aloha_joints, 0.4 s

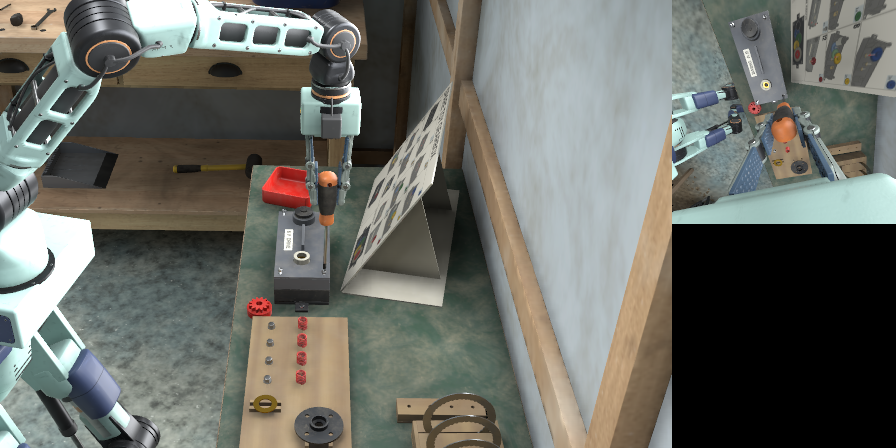R joints 5 34 44 79 -23 77 -65, 525 215 245, -1 -1 -100, 97 26 -1, 32. Torso joints 367. Base. Camera 799 -1054 1051, -16 81 -56, 98 22 3
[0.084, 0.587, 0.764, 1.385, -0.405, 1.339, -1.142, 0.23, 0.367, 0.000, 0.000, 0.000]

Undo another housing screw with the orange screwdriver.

[-0.033, 0.535, 0.566, 1.388, -0.286, 1.314, -0.303, 0.00, 0.367, 0.000, 0.000, 0.000]
